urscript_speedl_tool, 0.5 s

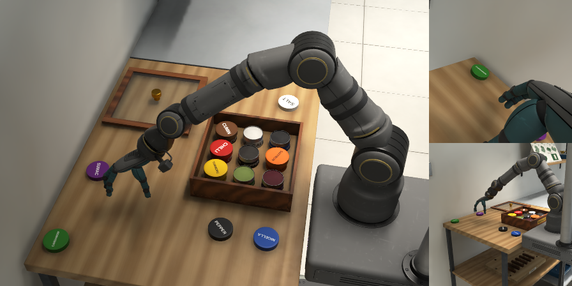R -201 987 806, -4 97 -23, -100 -2 8, 74, tips 12 -4 105, 18 83 105, 3 83 105. Base. Camera 1887, 0 72 70, 100 1 0

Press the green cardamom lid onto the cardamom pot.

speedl(in_tool([0.092, 0.152, 0.066, -0.22, 0.16, 0.63]), a=5)
rq_move(18)
set_thumb([0.000, 0.000, 0.000])
set_index([0.000, 0.000, 0.000])
set_middle([0.000, 0.000, 0.000])
set_base([0.000, 0.000, 0.000])
